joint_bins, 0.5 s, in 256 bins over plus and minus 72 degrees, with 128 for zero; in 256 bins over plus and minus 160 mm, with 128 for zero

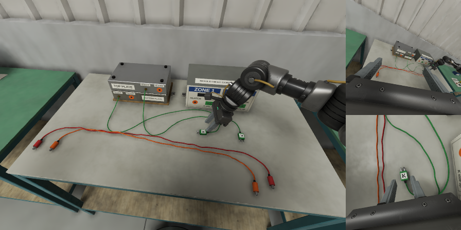R joints 80 28 -87 84 -70 4 53, 573 -134 65, -1 38 -93, 100 3 0, 37. L joints 114 132 -68 124 -59 38 -77, 273 554 402, 88 -38 -29, -30 -91 29, 110. Torso joints 772. Base. Head 3 48. Camera 129 4 616, 67 3 -74, 5 -100 0

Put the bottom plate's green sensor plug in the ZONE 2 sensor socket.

127 128 128 126 129 128 127 85 128 128 128 128 128 128 128 255 128 128 128 128 128 128
